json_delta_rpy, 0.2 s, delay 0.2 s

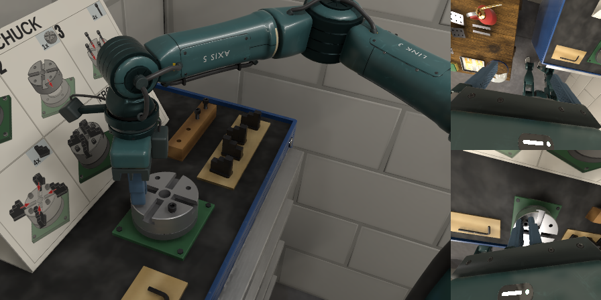R 524 -128 79, 0 0 -100, 43 -90 0, 12. L 435 259 285, 0 0 -100, 0 -100 0, 110. Base. Camera 245 276 552, 27 -73 -63, -92 -38 6

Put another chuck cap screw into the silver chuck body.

{"right": {"rotation": {"roll": -0.1, "pitch": 0.0, "yaw": -23.6}, "grip": 0.00}}
